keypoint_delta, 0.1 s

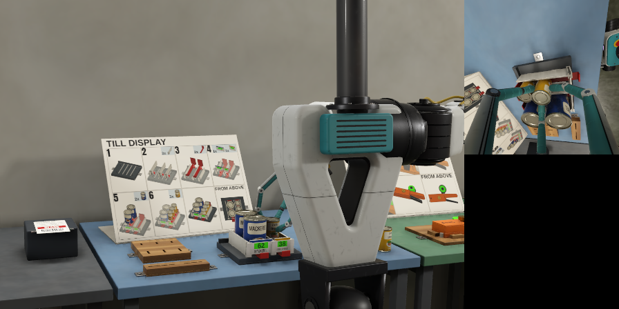R 111 399 1615, -34 93 12, -36 -1 -93, 36, tips 0 -23 199, 22 12 199, -22 12 199. Base. Camera 1298, 0 14 99, 100 -2 0

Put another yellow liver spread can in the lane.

R500506500495500488506501514t500512497i482490494m518490494
